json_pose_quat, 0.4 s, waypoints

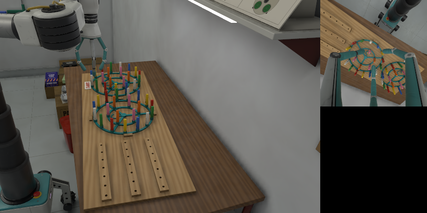R 437 -44 268, -1 -3 -100, -7 100 -3, 64, tips 0 -38 199, 34 19 199, -33 19 199. Base. Camera 436 -1111 769, 24 81 -54, 97 -24 7
{"arm": {"position": [0.437, -0.044, 0.268], "rotation": [0.004, 0.034, -0.999, 0.014], "gripper": 0.064, "thumb": [0.000, -0.038, 0.199], "index": [0.034, 0.019, 0.199], "middle": [-0.033, 0.019, 0.199]}, "base": [0.000, 0.000, 0.000]}

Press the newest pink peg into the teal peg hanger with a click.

{"done": true}
